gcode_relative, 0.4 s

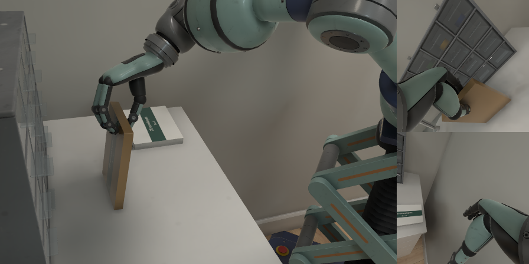R 520 24 1087, 0 0 -100, 100 0 0, 96, tips 15 -12 123, 21 106 124, 4 106 125, -13 107 122. L 540 468 927, -11 33 -94, -71 -69 -16, 13, tips 15 -32 124, 21 -60 125, 4 -60 125, -13 -58 122. Camera 178 951 1285, 34 -78 -52, -90 -43 6

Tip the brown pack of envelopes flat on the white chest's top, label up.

T2 G91 G1 X-33.5 Y-31.7 Z-12.2 A9.5 B-9.8 C0.6 S0.0
